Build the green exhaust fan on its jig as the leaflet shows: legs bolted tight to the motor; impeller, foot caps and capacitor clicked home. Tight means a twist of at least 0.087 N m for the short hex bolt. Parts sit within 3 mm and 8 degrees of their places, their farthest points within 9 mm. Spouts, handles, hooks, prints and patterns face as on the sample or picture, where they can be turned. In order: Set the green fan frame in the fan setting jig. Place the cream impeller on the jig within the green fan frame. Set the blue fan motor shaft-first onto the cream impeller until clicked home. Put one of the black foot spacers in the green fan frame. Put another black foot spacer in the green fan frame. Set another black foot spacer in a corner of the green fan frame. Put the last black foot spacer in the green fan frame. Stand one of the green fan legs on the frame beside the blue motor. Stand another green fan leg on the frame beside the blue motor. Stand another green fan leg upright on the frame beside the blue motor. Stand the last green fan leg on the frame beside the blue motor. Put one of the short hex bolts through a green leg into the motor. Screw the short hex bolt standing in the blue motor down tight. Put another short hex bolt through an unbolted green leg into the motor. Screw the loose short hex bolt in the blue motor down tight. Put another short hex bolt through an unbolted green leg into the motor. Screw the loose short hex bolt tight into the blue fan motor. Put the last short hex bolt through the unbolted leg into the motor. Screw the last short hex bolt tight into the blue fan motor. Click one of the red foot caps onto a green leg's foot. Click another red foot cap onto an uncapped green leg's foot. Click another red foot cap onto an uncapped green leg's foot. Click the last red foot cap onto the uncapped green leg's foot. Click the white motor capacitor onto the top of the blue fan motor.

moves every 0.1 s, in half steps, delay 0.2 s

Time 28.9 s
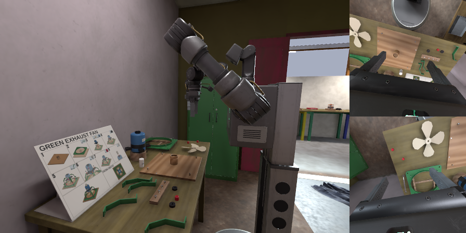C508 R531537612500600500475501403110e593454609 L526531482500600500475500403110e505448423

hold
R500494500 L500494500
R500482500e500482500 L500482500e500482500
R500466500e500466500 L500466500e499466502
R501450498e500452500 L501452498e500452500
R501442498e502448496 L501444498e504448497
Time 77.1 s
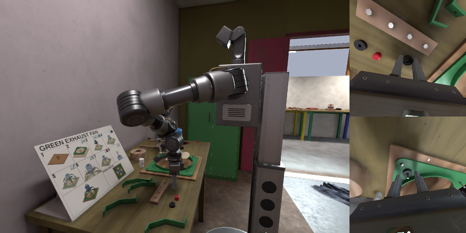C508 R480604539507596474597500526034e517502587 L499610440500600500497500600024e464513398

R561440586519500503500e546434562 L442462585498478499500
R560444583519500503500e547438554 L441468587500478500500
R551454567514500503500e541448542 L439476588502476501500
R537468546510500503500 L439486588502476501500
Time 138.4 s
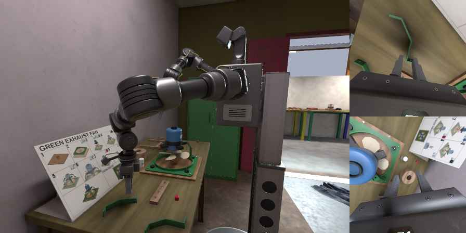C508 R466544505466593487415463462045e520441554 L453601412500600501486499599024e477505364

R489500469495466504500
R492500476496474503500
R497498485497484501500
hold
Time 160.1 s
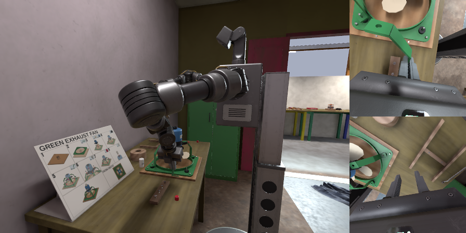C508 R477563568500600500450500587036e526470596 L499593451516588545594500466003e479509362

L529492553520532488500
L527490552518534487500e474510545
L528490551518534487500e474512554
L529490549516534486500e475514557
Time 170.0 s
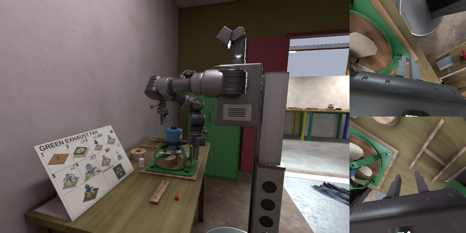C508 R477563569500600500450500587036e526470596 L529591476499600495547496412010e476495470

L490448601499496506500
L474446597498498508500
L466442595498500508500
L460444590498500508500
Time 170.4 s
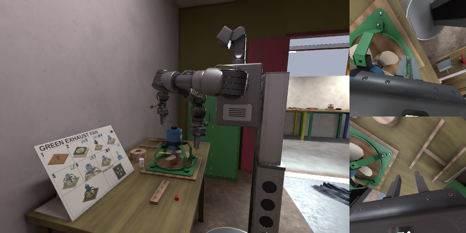C508 R477563569500600500450500587036e526470596 L531582496496600494550497413010e484486480

L448456574498500508500
L438474558499500511500
L446498530500502509500
L461514507499502506500
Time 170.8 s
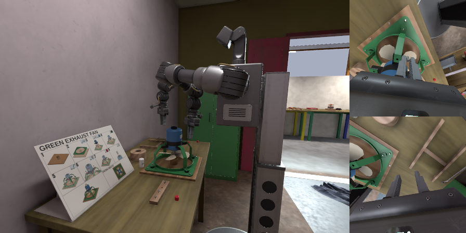C508 R477563568500600500450500587036e526470596 L522572513490599492550498413010e488475483

L480514494
L493506496
hold
hold
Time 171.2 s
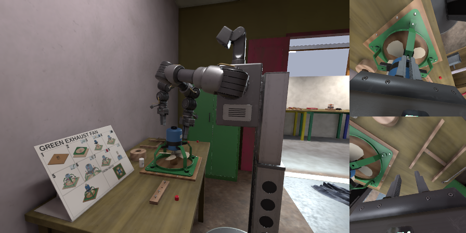C508 R477563568500600500450500587036e526470596 L515574515487599492549499413010e488475483

L501502498
L499506497
L497510496
L499512497
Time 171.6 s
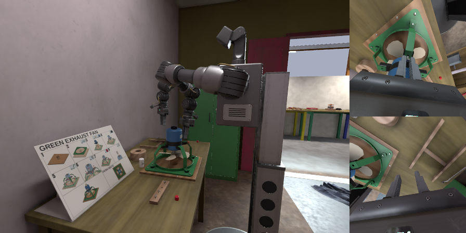C508 R477563569500600500450500587036e526470596 L515574515486599492549500413010e488475483

L501510498
L502506501
L502506501
L500510500
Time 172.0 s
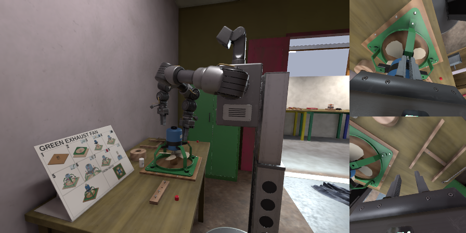C508 R477563568500600500450500587036e526470596 L515576515487599492549500413010e488477483

L500512500
L500512500
L501512498
L500500500
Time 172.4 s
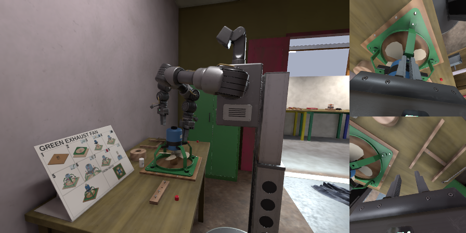C508 R477563568500600500450500587036e526470596 L515577515487599492549500413010e488478483

L496498498
hold
hold
hold
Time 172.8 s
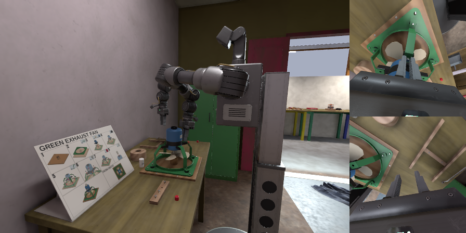C508 R477563568500600500450500587036e526470596 L515577515487599492549500413010e488478483

hold
L501500498495534497500
L501500498491570495500
L501500498488590494500
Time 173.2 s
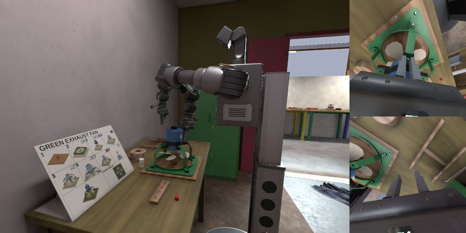C508 R477563568500600500450500587036e526470596 L515577515486599492549500413010e488478483

L501500498486592493500
L500500500486592493500
L500500500486590493500
L500500500486590493500
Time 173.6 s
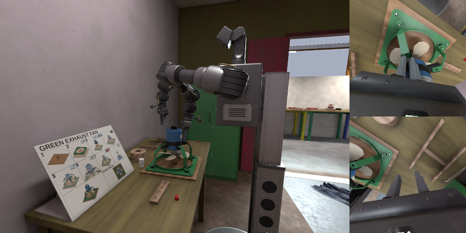C508 R477563569500600500450500587036e526470596 L515577515486599492490491401010e489475484

L500500500488578494506
L500500500498510499500
L500498500509436505500
L500498500516390508500
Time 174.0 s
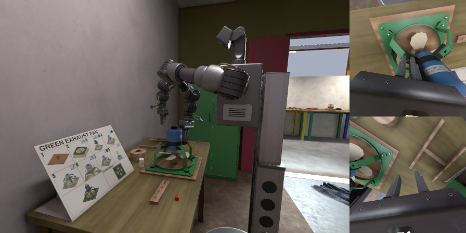C508 R477563568500600500450500587036e526470596 L515577515486599492439485422011e491472485

L499498497515380510500
L501500498515380510500
L500500500515382510500
L502500501517380511500e493508496
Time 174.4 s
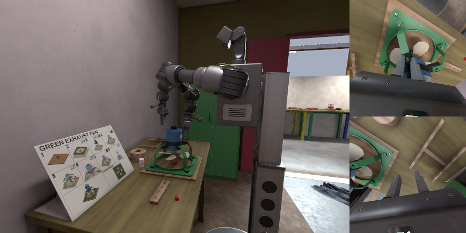C508 R477563568500600500450500587036e526470596 L515577515486599492496492400016e489475484

L500500500517380511500e504492502
L500500500517380511500
L500500500518380509500
L500500500518380509500e500500500
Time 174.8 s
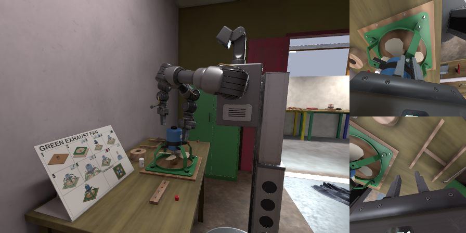C508 R477563568500600500450500587036e526470596 L515577515486599492578506437016e488478483

L499500497516378508500e504492502
L501498498515380510500
L503500499517380511500e500496500
L500500500517380511500e502496501
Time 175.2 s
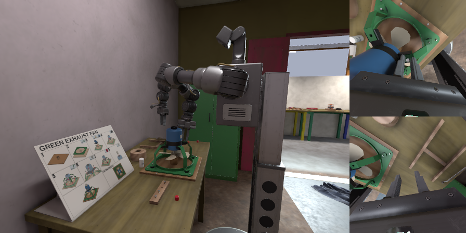C508 R477563568500600500450500587036e526470596 L515577515487599492598515516016e488477483

L498500499517380511500
L500500500516380508500e502498501
L500500500516380508500
L500498500517380511500e498502499
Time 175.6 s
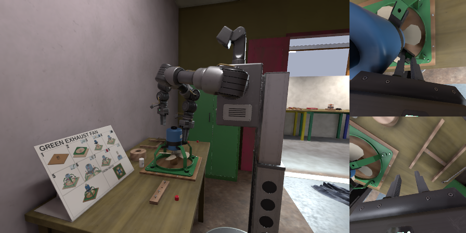C508 R477563568500600500450500587036e526470596 L515577515486599492561515577016e488478483

L500500500517380511500e500500500
L500500500518382509500e505492503
L500500500516382508500
L501500498516380508500e500500500
